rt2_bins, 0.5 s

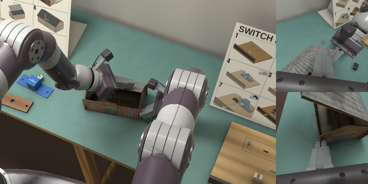R 511 -53 908, -5 65 -76, 100 7 0, 1. L 529 1 1033, 50 -62 -61, -78 -63 0, 0. Base. Camera -140 -263 2082, 52 18 -84, 30 -95 -3

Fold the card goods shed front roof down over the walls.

0 128 128 128 128 128 128 254 109 126 89 128 128 128 255 128 128 128
